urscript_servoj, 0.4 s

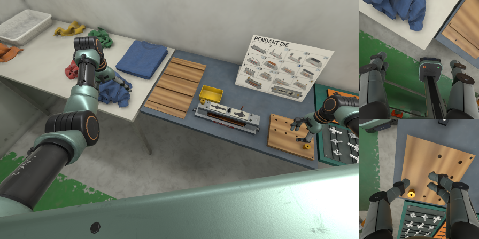R joints -8 60 74 64 -74 -3, 361 -615 112, 0 1 -100, 98 -20 0, 38, tips 0 -28 145, 12 27 146, -12 27 147. L joints 51 0 48 0 -99 90, 657 237 219, 0 0 -100, 0 -100 0, 126, tips 0 75 145, 12 -74 147, -12 -74 147. Torso joints 863. Base. Camera 120 -11 807, 50 -7 -87, -14 -99 0
servoj([-0.1481, 1.0486, 1.2896, 1.1127, -1.2909, -0.0586]) # right
rq_move(179) # right
set_thumb([0.000, -0.028, 0.145]) # right
set_index([0.012, 0.027, 0.146]) # right
set_middle([-0.012, 0.027, 0.147]) # right
servoj([0.8918, 0.0007, 0.8395, 0.0004, -1.7311, 1.5706]) # left
rq_move(0) # left
set_thumb([0.000, 0.075, 0.145]) # left
set_index([0.012, -0.074, 0.147]) # left
set_middle([-0.012, -0.074, 0.147]) # left
set_torso([0.863])
set_base([0.000, 0.000, 0.0000])

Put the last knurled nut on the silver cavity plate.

servoj([-0.1129, 1.0456, 0.9705, 1.1961, -1.1865, -0.5778]) # right
set_index([0.012, 0.027, 0.147]) # right
servoj([0.8947, 0.0012, 0.8328, 0.0006, -1.7276, 1.5702]) # left
